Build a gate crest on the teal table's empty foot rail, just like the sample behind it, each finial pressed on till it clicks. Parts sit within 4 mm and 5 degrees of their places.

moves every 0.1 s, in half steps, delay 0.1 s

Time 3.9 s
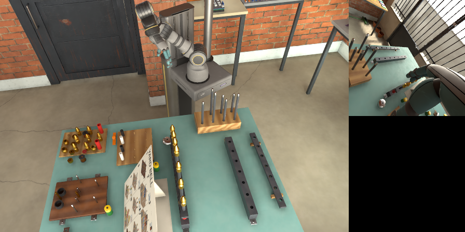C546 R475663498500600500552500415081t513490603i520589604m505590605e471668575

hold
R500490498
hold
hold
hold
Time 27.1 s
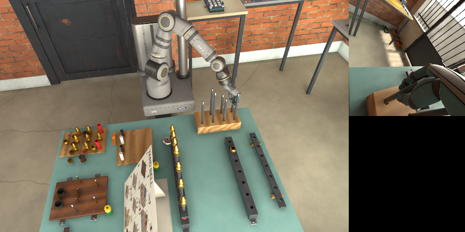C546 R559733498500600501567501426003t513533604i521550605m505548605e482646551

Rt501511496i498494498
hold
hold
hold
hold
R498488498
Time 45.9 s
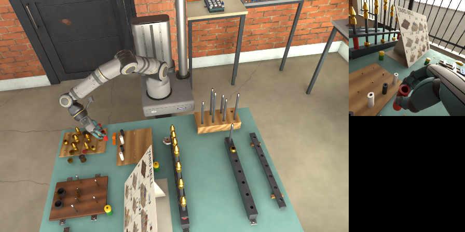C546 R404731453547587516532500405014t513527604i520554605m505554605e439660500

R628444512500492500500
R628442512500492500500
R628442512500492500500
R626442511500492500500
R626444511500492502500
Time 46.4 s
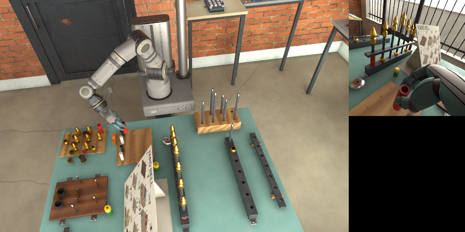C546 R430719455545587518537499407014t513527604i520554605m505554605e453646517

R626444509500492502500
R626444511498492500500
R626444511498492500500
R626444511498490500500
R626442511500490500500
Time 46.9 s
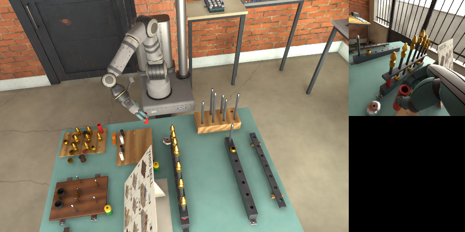C546 R456708458543588519542499409014t513527604i520554605m505554605e457642539

R626442509500492500500
R626444509500492500500
R626446509498492500500
R626452505498492500500
R625464501498492500500
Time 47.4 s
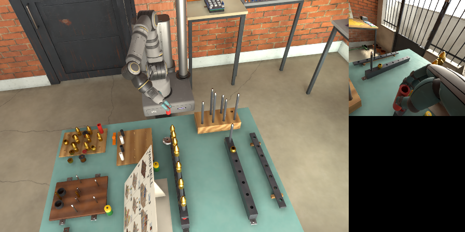C546 R483696460541589522548499412014t513527604i520554605m505554605e457643549

R626480493500492500500
R627496485500492500500
R628510477500492500500
R629524471498492500500
R628532467498492500500
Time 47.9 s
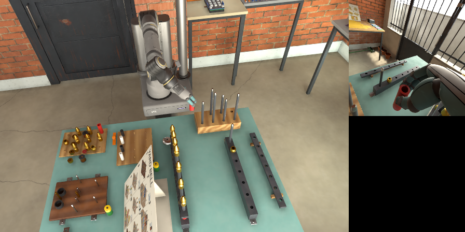C546 R510693458539589524553499415014t513527604i520554605m505554605e459642542

R628536465498492500500
R626536465498494500500
R624536465498494500500
R613534469498494500500
R599528473498494500500
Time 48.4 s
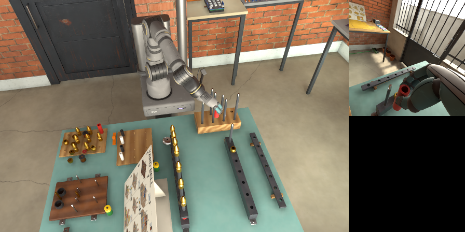C546 R536701452537590525558499418014t513527604i520554605m505554605e468644526

R574522478498496500500
R551514485
R528508490
R513504494
hold
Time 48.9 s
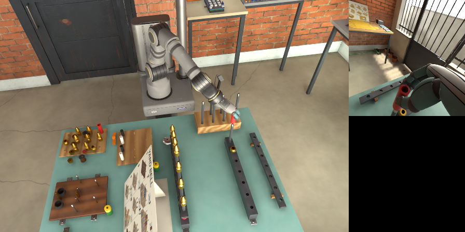C546 R550705448536590525560499420014t513527604i520554605m505554605e473646519

hold
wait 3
R496498499
R494498499
hold
hold
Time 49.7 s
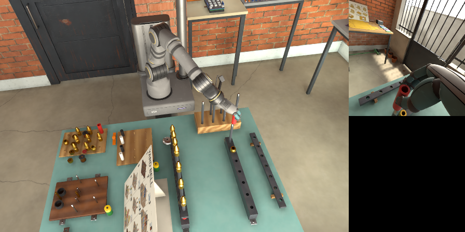C546 R550705448536590525559498420014t513527604i520554605m505554605e473646519

hold
hold
R494504497
R492508497500500498500
R490512497
R494516499
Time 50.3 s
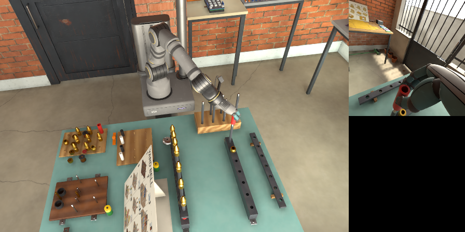C546 R549706448537590525559498420014t513527604i520554605m505554605e472646519

R496526499498498498500
R498540500
R498560500
R498576498
R498592500
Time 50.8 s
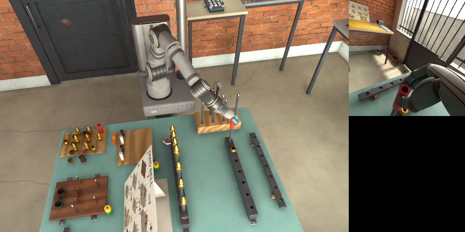C546 R549715448537589525560497420014t513527604i520554605m505554605e473647516

R498600500
R498602500
R498598500
R498578500
R498554498500502500500e508516473
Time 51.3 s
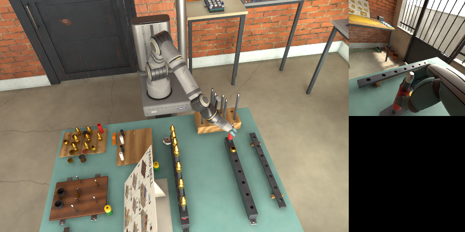C546 R549736448537589525560497420014t513527604i520554605m505554605e474652507

R498528498
hold
hold
hold
Rt500507498i499495499m500496499
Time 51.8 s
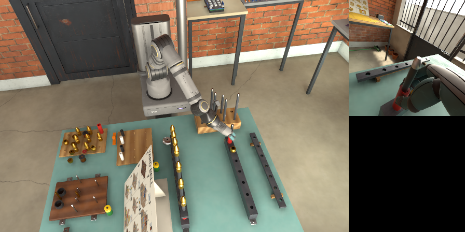C546 R549739448538589524560497420014t513527604i520554605m505554605e475653505

Rt500503500i500498500m500499500
Rt500499500i500501500m500501500
Rt500499500i500502500m500501500
Rt500499500i500502500m500502500
Rt500498500i500503500m500503500
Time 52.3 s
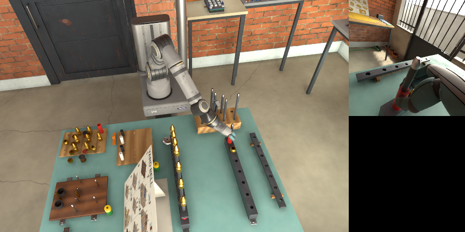C546 R549739448538589524560497420018t512525605i520556606m505555605e475653505

Rt500494500i500505500m500506500
Rt500493500i500505500
hold
Rt500497500
hold
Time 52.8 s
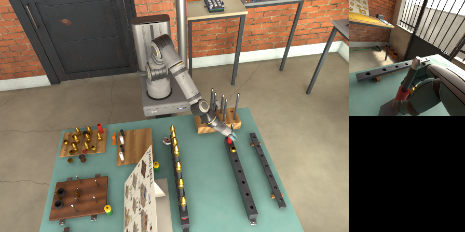C546 R549739448538589524560497420031t512518605i521561606m505561605e475653505

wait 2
R498500500
R498498500
R498484500
R500462500
R500426500
R500396500
R501376506500498502500
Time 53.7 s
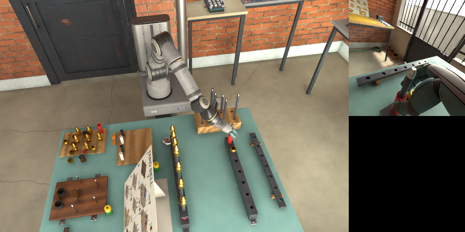C546 R549730448538589524560497420031t512518605i521561606m505561605e475650511

R505372519497496506500
R516388547492492515500
R526410576487488524500
R538430604481484532500
R542440617479482535500
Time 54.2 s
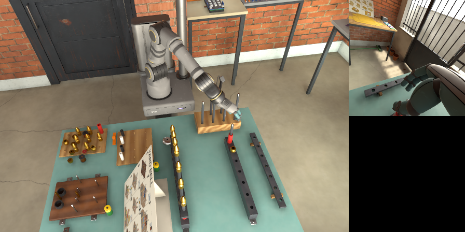C546 R552708458526594521565499424031t512518605i521561606m505561605e472645525

R544446621477482537500
R541450615477484535500
R534462591482486530500
R523472564487490520500
R511486534492494513500
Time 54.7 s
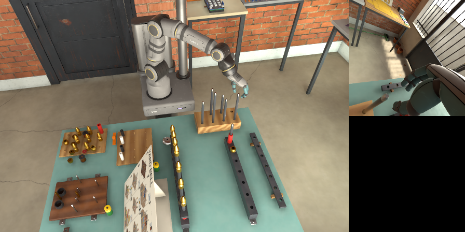C546 R560699480501600508572504431031t512518605i521561606m505561605e471643532

R504494515497498506500
hold
hold
hold
R498506502498500498500
R497512506494500497500
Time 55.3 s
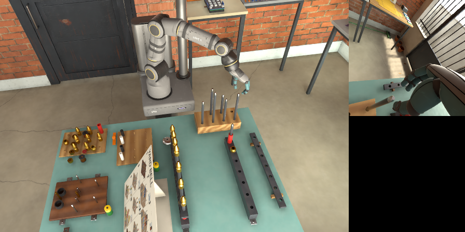C546 R561698482499600506573505432031t512518605i521561606m505561605e471643533

R497526508492500497500
R497538506
R497556504496500499500
R498570502
R498580502
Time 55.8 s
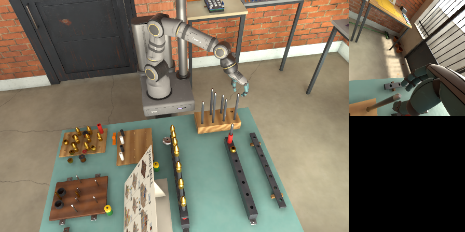C546 R560706483500600502573502432031t512518605i521561606m505561605e471643533

R498582500
R498566500
R498546500
R498524500
hold
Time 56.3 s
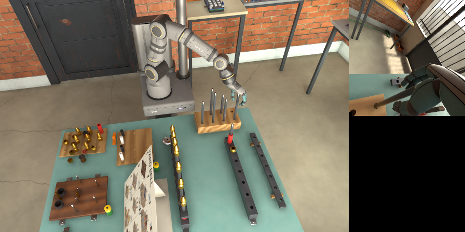C546 R561720484500600502573501432031t512518605i521561606m505561605e474644531

hold
hold
Rt500505500i499496500m500497500
Rt500507500i499494500m500495500
Ri500494500m500495500
Rt500506500i500494500m500495500
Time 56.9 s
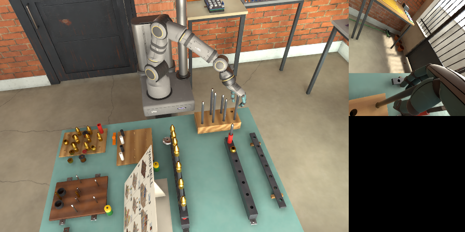C546 R560721484500600502573501432022t512522605i520557606m505558605e474644531

Rt500505500i500494500m500495500
Rt500505500i500494500m500495500
Rt500505500i500494500m500494500
Rt500504500m500494500
Rt501504499i500497499m500498499
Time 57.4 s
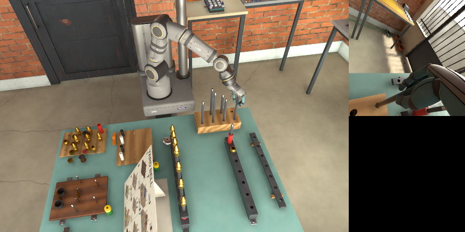C546 R560721484500600502573501432007t512529605i520548606m505550606e474644531

Rt501509497i499496498m500497498
Rt501513495i499495498m500495497
Rt501511496
Rt500509497
Rm499493497
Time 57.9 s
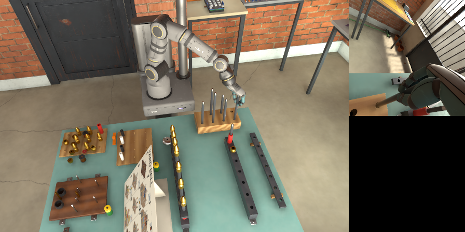C546 R560721484500600502573501432003t513532604i520546605m506550605e474644531

hold
hold
Rt501513496
Rm500494498
hold
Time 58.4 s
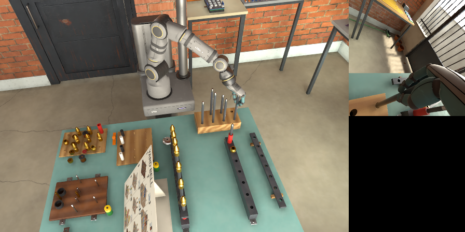C546 R560721484500600502573501432002t513533604i520545605m504550605e474644531

Rm500495498
Rt500511496
Rt500510496i499497499
hold
hold
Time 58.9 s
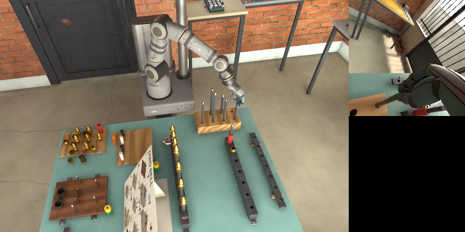C546 R560721484500600502573501432002t514534604i520546605m504551606e474644531

hold
R498486500
R498472498
R498440498
R499416494
R502398482
